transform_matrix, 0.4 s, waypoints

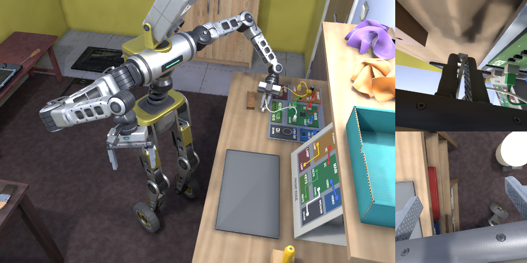R 397 -433 341, 27 -16 -95, -73 -68 -9, 110. L 344 392 33, 29 -74 -60, 93 37 0, 11. Base. Camera 1020 -787 1167, -49 51 -70, 72 69 0
right matrix: 0.630 -0.730 0.266 0.397 -0.717 -0.678 -0.160 -0.433 0.297 -0.090 -0.950 0.341; gripper: 0.110
left matrix: -0.220 0.931 0.292 0.344 0.559 0.365 -0.744 0.392 -0.799 0.000 -0.601 0.033; gripper: 0.011
base: 0.000 0.000 0.000

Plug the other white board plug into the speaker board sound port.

right matrix: 0.630 -0.730 0.267 0.397 -0.718 -0.678 -0.160 -0.433 0.297 -0.090 -0.950 0.341
left matrix: -0.261 0.965 -0.031 0.383 0.750 0.182 -0.636 0.383 -0.608 -0.189 -0.771 0.132; gripper: 0.000
